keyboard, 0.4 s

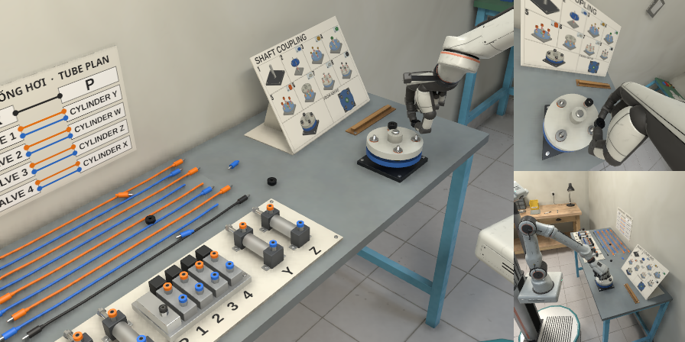R 395 766 1319, -1 100 -1, -11 1 99, 9, tips 25 45 154, 25 86 156, 9 64 89, -15 61 79, -32 60 72. Base. Camera 880, -2 56 83, 100 4 0

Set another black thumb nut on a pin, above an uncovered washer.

> d6 f15 w1 x9
